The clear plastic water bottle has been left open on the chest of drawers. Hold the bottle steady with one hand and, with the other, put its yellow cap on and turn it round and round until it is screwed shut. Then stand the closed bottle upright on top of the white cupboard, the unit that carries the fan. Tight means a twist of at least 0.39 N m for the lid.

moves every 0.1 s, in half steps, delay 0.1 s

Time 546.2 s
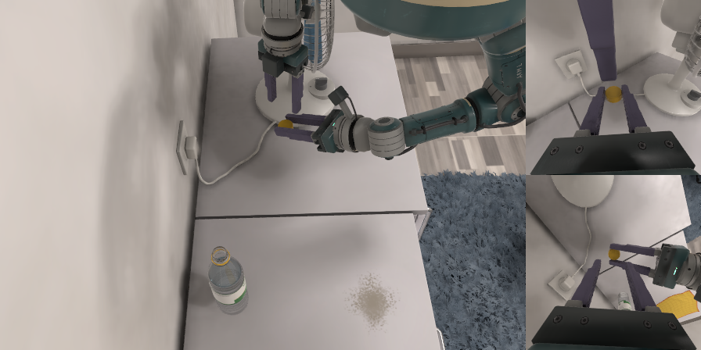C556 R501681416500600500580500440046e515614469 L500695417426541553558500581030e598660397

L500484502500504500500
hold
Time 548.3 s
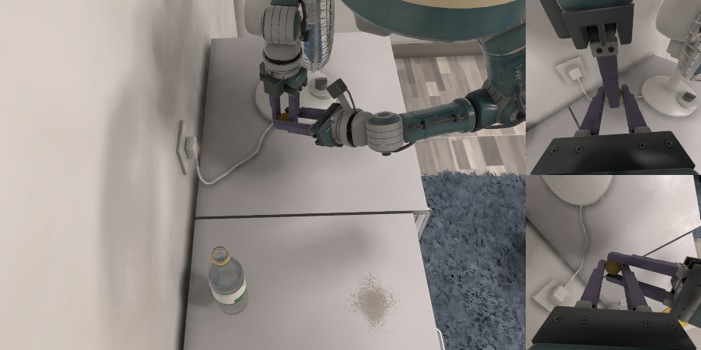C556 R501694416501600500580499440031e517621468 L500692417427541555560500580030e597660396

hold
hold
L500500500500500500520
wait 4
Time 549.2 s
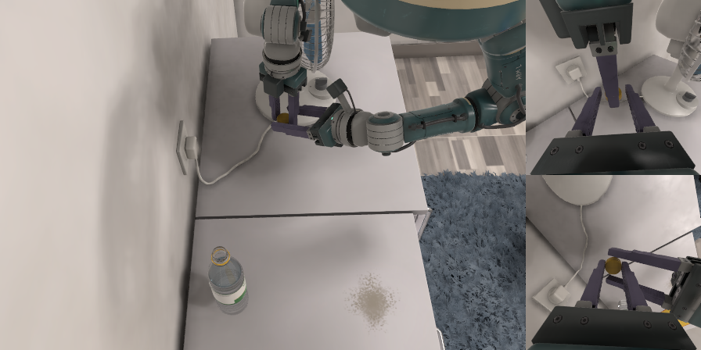C556 R501694416501600500580499440031e517621468 L500692417427541555560500580049e597660396

hold
L510492492500500500530
L527476477500498500500
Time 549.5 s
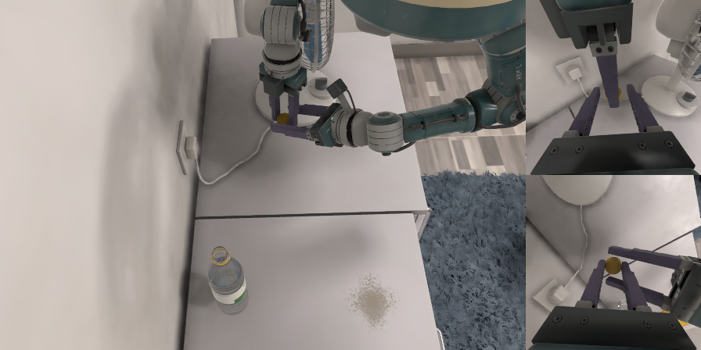C556 R501694416501600500580499440031e517621468 L500692417427541555560500580050e597660396

L536468450500494500500
L532470421500484500500
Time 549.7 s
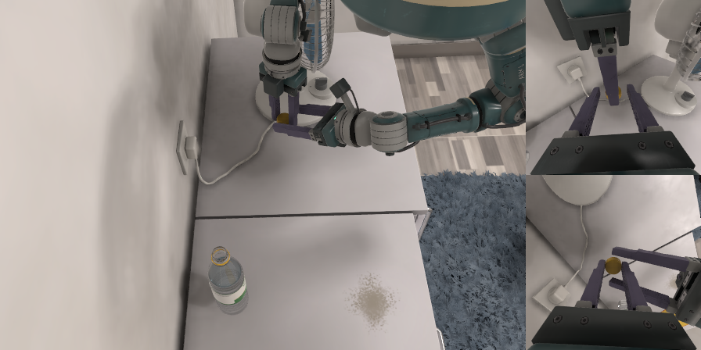C556 R501694416501600500580499440031e517621468 L503689414427541554559500581050e602658394

R500490500 L511488400500476500500
R500472500 L487514393500468500500
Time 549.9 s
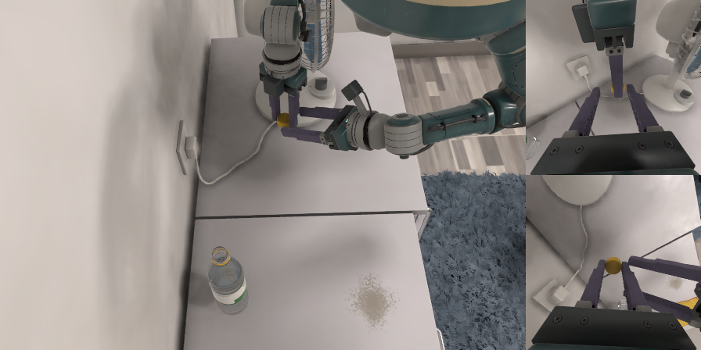C556 R501694416501600500580499440031e517620468 L506686406424541549554500584050e605656392

R500454500 L467532390500462500500
R500444500 L459540390500460498500
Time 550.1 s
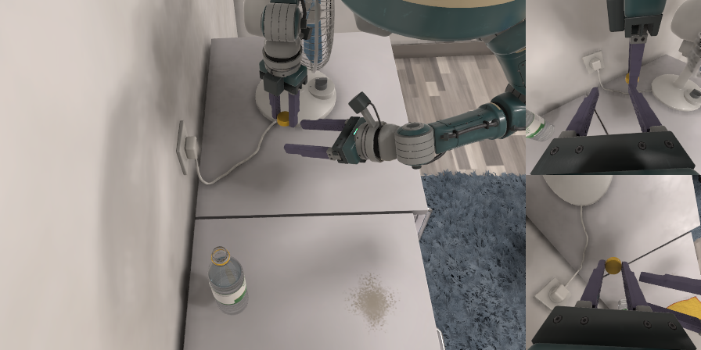C556 R501691416501600500580499440031e517619468 L505687398420542543547500588060e605656391

R500444500500500502500 L457542388500460498500
R500450500 L457544388500460498500
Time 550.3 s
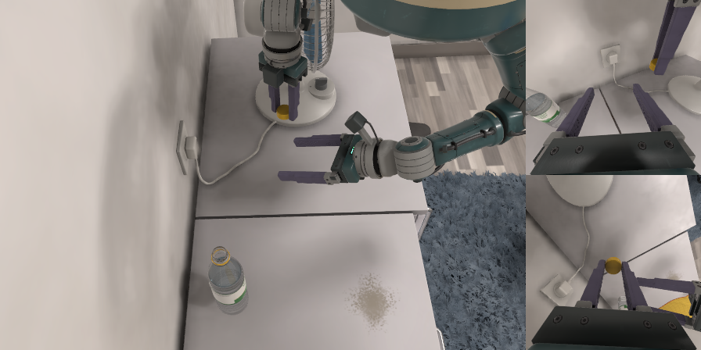C556 R501686416500600500580499440031e516617469 L501691387415542532535500594078e602658391

R502464500500496500500 L459544390500458498500
R500482500500490498500 L459544390498458498500
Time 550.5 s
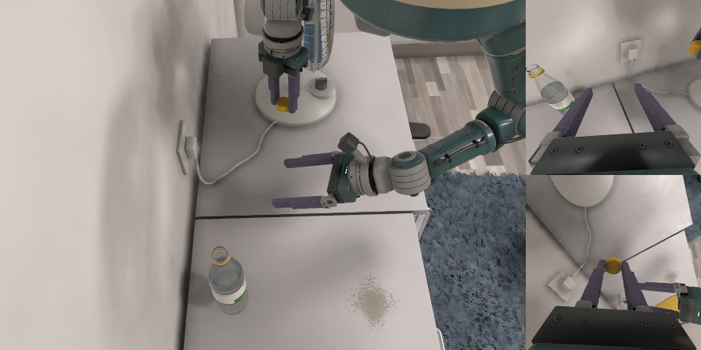C556 R501681416499600499580500440031e515614470 L497695376412542521523499597080e598660390

R500496500500488500500 L461542390498460498500
R500500500500492500500 L463542392498462498500
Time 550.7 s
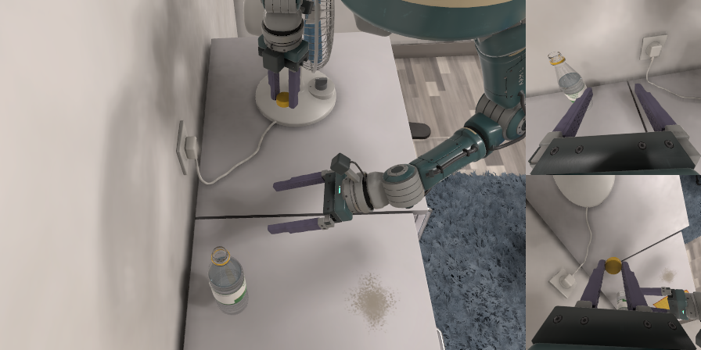C556 R501679416500600499582500443031e515612470 L493700365410542509509499600080e593662389

L469538406498466498500
L474532425500470498500
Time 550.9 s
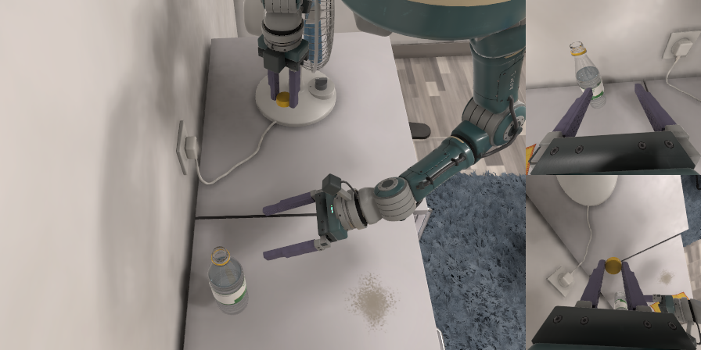C556 R502679416500600499584500445031e515612470 L489704354410543497496499600080e587664388

L482522449500480498500
L491512472
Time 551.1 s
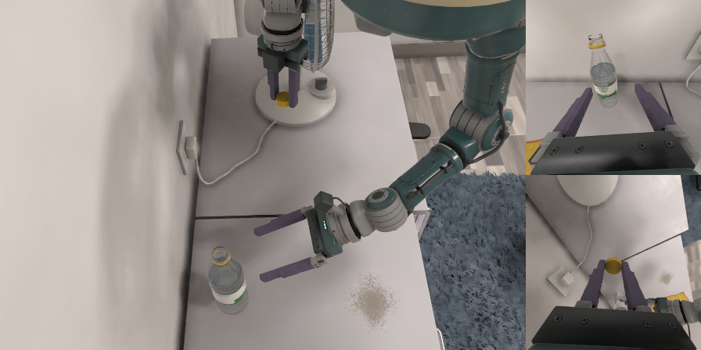C556 R501678416500600499584500445031e515612470 L487707346411543488486499599080e582665387

L496504490498496498500
hold
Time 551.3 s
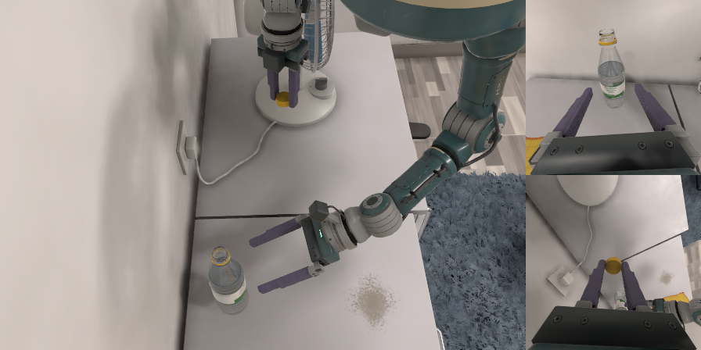C556 R501678416500600499584500445031e515612470 L485708343411544484482499598080e580666386

L500500502
hold
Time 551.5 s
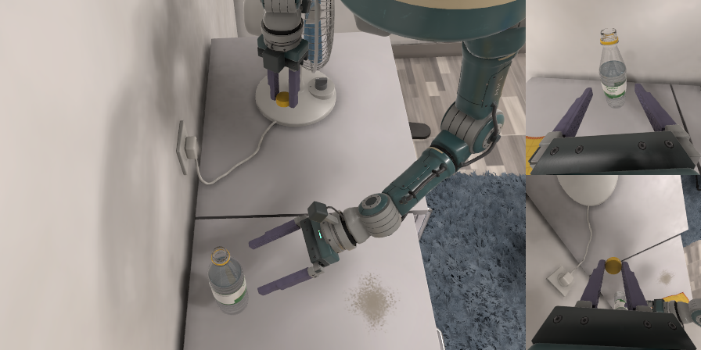C556 R501679416500600499584500445031e515612470 L485708343412544483481500598080e580666386

hold
L478510497
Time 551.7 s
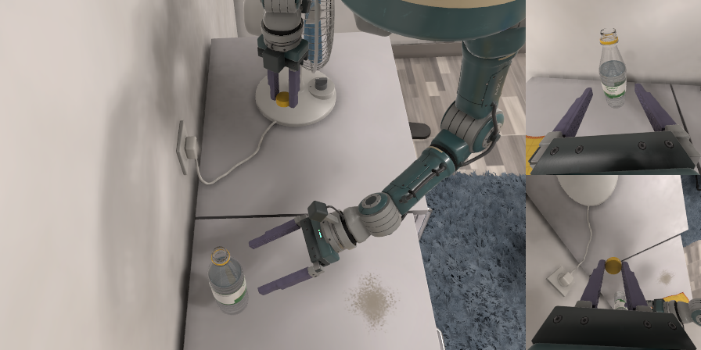C556 R501679416500600499584500445031e515612470 L485708343412544483481500598080e580666386

L456520492
L442526489
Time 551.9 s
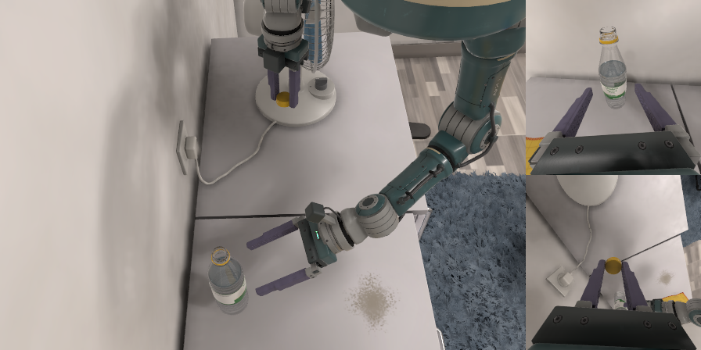C556 R502679416500600499584500445031e515612470 L483710342412544483481500598080e579666386

L442528489
L448526491
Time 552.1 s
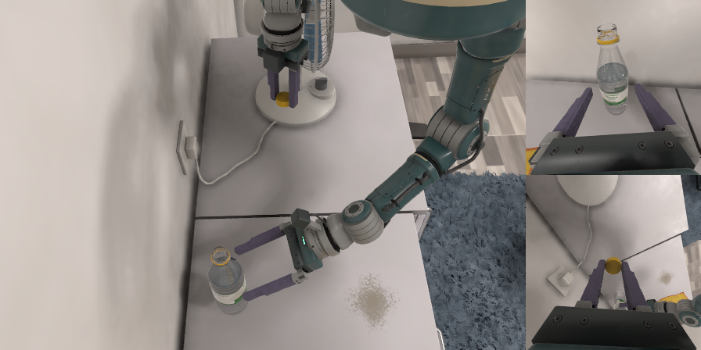C556 R501679416500600499584500445031e515612470 L476713341412544483481500598080e570666382

L456520494500500500472
L466516494
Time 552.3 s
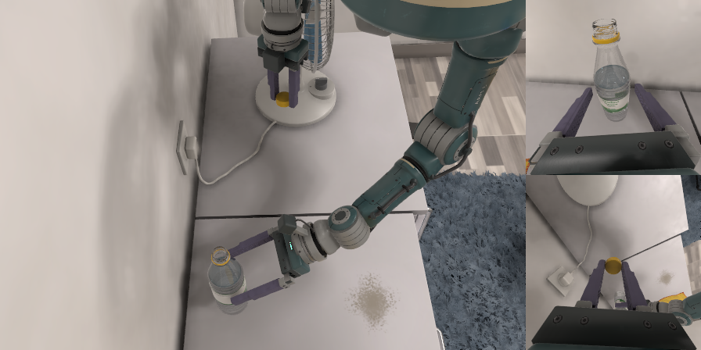C556 R501679416500600499584500445031e515612470 L472715340412544483481500598080e567666381

L474514495
L484508497
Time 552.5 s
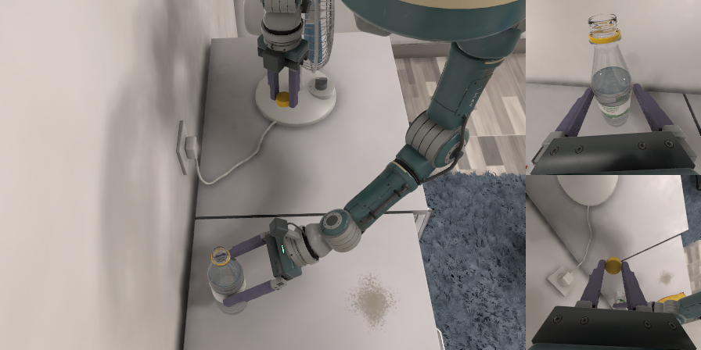C556 R501679416500600499584500445031e515612470 L469716340412544483481500598071e563665379

L494504500
hold
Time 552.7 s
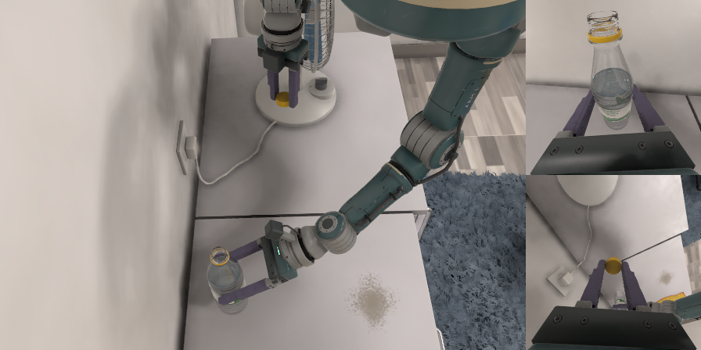C556 R501679416500600499584500445031e515612470 L468716340412544483481500598058e561665378

hold
hold
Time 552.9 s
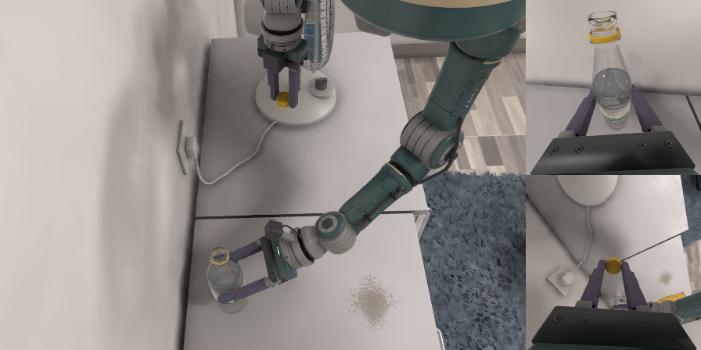C556 R501679416500600499584500445031e515612470 L468716340412544483481500598057e561665378

L503480512500512500493
L507462528500526500500
